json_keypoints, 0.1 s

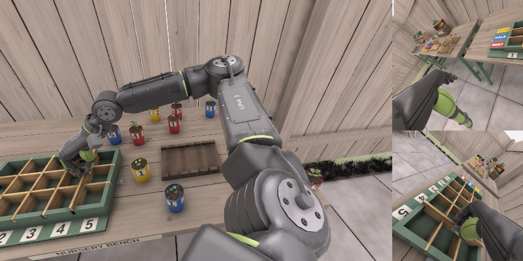R 509 -186 883, 2 6 -100, 70 71 6, 1, tips 16 41 124, 21 57 125, 4 56 125, -10 40 66, -22 39 60. L 452 329 1038, 1 -1 -100, -100 -9 0, 96, tips 15 12 123, 21 -106 124, 4 -106 125, -13 -107 122, -28 -104 102. Base. Head -59 38. Camera 67 -73 1287, 41 -68 -61, -85 -52 0
{"right": {"points": [506.7, -192.7, 1002.4, 502.0, -193.1, 882.1, 516.4, -178.5, 883.2], "thumb": [15.7, 41.2, 123.7], "index": [20.7, 57.4, 125.4], "middle": [4.3, 56.1, 125.0], "ring": [-9.9, 40.0, 66.3], "little": [-21.5, 39.2, 59.8]}, "left": {"points": [450.9, 329.5, 1157.7, 393.8, 323.4, 1037.5, 509.3, 333.7, 1038.0], "thumb": [15.1, 12.0, 123.1], "index": [21.1, -105.7, 124.2], "middle": [4.0, -106.2, 125.3], "ring": [-12.5, -106.9, 121.5], "little": [-28.1, -104.4, 102.2]}, "base": [0.0, 0.0, 0.000], "head": [-1.025, 0.659]}

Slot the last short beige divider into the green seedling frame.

{"right": {"points": [507.2, -192.6, 1000.5, 502.7, -192.8, 880.2, 516.7, -178.6, 881.3], "thumb": [16.9, 58.3, 116.9], "index": [20.3, 48.6, 122.2], "middle": [4.7, 47.8, 120.9], "ring": [-9.7, 40.1, 66.7], "little": [-20.4, 39.2, 59.8]}, "left": {"points": [450.7, 329.3, 1157.8, 393.8, 323.3, 1037.5, 509.3, 333.6, 1038.2]}, "base": [0.1, 0.1, 0.000]}
